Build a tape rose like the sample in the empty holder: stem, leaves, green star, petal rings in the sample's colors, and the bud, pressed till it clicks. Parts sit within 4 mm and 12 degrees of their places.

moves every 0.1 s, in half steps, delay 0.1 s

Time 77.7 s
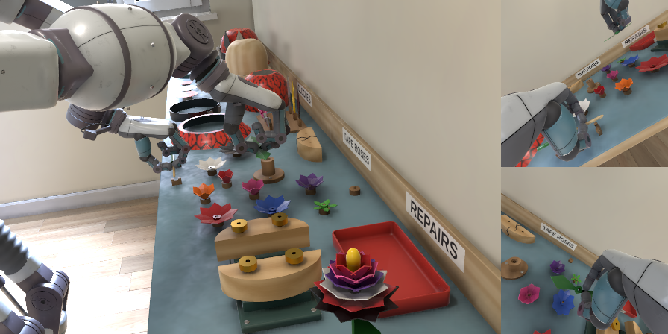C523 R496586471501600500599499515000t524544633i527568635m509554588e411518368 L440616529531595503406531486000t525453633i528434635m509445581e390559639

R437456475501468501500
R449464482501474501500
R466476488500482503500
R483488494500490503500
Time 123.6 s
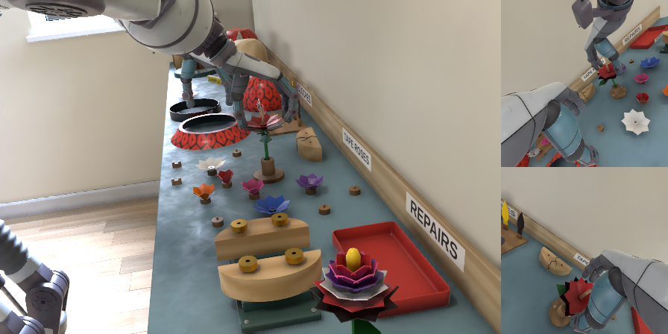C523 R500587524504600501598496517085t521505653i534611655m509611655e443496411 L463586561502600499401502514084t522495654i533391655m509391654e379519666

R500486500 L493556415499510496500t500497500i500501500m500502500e552548456
R500474497 L496554415499510496500t499500500m500501500e550552451
R497466489501498501500e495472486 L499554424499508496500t500499500i500501500e542550454
R491470473500496503500 L497558439500508497500t500495500i500503500m500503500
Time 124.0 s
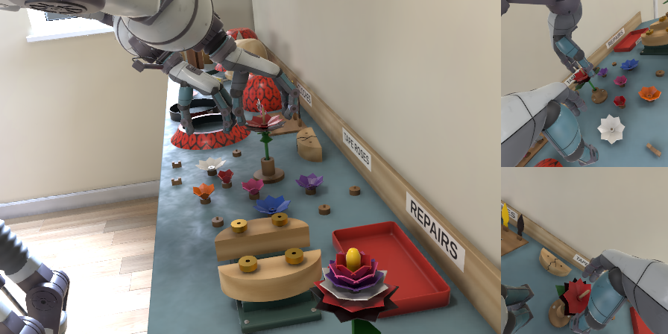C523 R500584524504600501598496517086t521504653i534611655m509612655e443495410 L462598543504600499402504521080t521493654i533393655m509393654e390530656

R484476446499494501500 L499550465500506497500t500501500i500501500m500501500
R477490422499492501500 L499542487t500500499i500499500m500499500
R473494409501490501500 L499524499t500501500
R472496405500490503500
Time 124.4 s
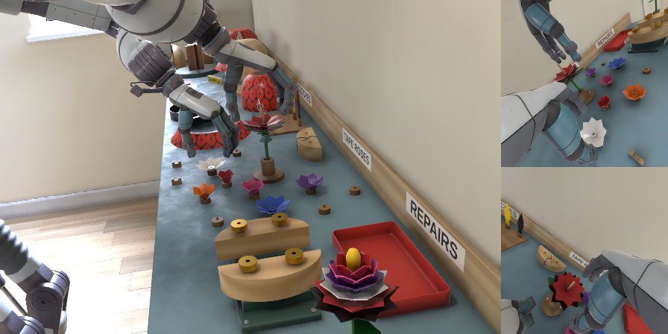C523 R497579513503600500598497522087t521504653i534611655m509612655e438490399 L462609534505600498403506525078t521492653i533394655m509394654e394538650

R472496402500490503500e441486413
R472496405500490503500
R473494406500490503500
R473496406500490503500
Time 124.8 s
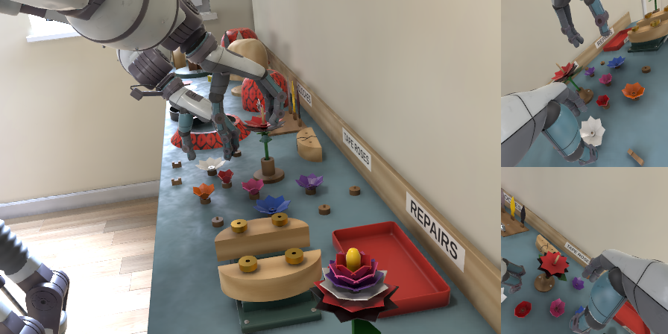C523 R490578492502600501596498529087t521504653i534611655m509612655e425488379 L462610534506600498403506525079t521492654i534393655m509392654e394538650

R475494408500490503500e428490428
R476496415500492503500e432488438
R481498435500494503500
R487500454499496501500
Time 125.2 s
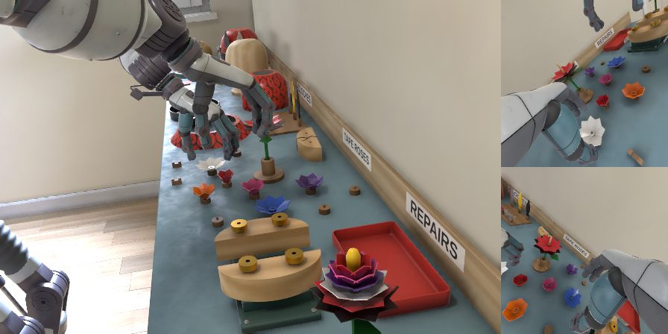C523 R485577472501600501593499536087t521504653i534611655m509612655e409487363 L462610534506600498403506525079t521491654i534393655m509392654e394538650

R495502477499498501500
hold
R501500501
hold
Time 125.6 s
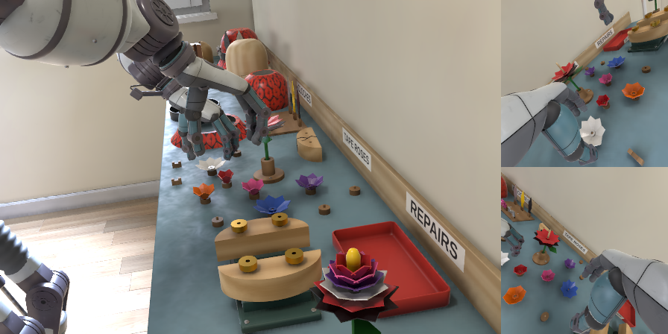C523 R483577465500600501592499538087t521504653i534611655m509612655e403487359 L462610534506600498403506525079t521491654i534393655m509392654e394538650

L500502500
L499516499
L499532499500498500500e497510494
L500536500e497512494
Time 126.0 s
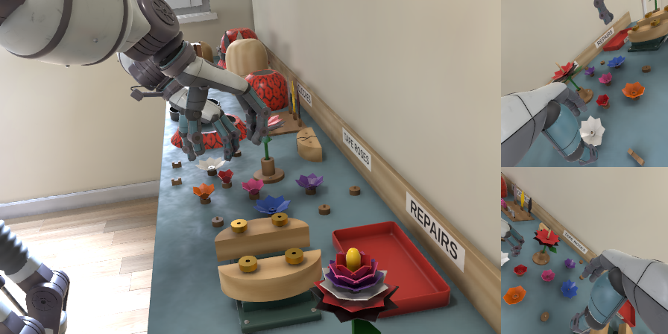C523 R483577466500600500593500538087t521504653i534611655m509612655e403487359 L462611534506600498403506525079t521491654i534393655m509392654e394539650

L501530501e497510497
L499522501
hold
hold
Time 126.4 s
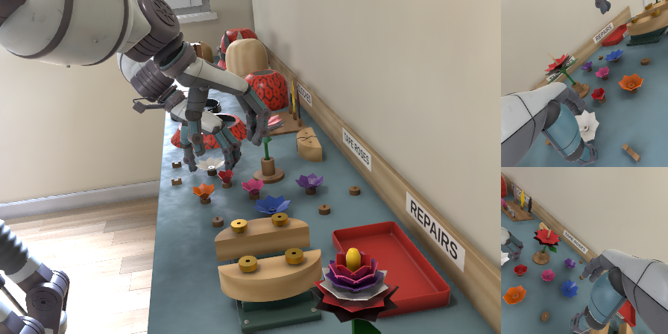C523 R483577466500600500593500538087t521504653i534611655m509612655e403487359 L462618534506600498403506524079t521491654i534393655m509392654e393541649

Lt500499500i500502500m500502500
Lt500496500i500505500m500505500
hold
Lt500496500i500505500m500505500
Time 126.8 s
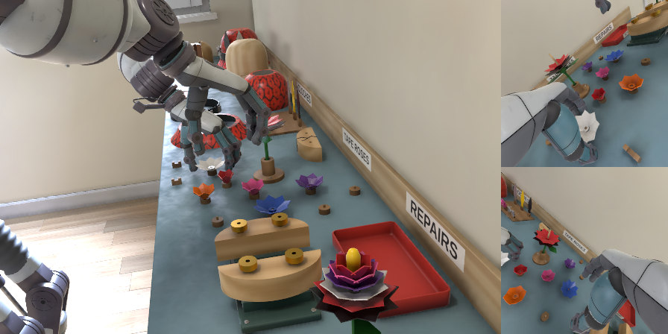C523 R483577466500600500593500538087t521504653i534611655m509612655e403486359 L462618534506600498403506524075t521490654i534395655m509394654e393541649

Lt500496500i500504500m500504500
hold
Lt500501500i501500500m501500500
Lt500500499i500501500m500501500
